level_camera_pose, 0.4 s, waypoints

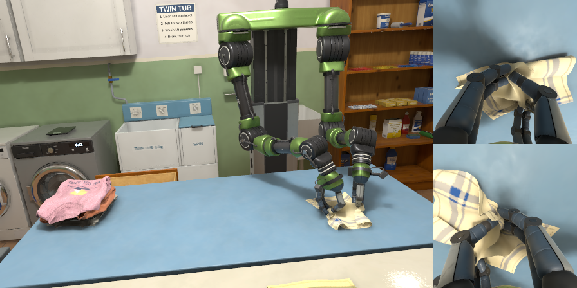R 367 592 987, -2 100 2, -71 -3 70, 0, tips 0 -17 143, 12 -3 145, -12 -2 144. L 484 577 1006, 0 100 0, -37 0 -93, 0, tips 0 14 143, 12 2 145, -12 1 144. Base. Camera 1458, -2 31 95, 100 6 0
R592648497498600502429497570000t500500500i500500500m500500500 L621644501500600500463500407000t500500500i500500500m500500500 B500500500

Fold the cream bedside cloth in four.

R591645497497600503429496570000t500522489i500483490m500486491 Lt500478489i500518489m500515491
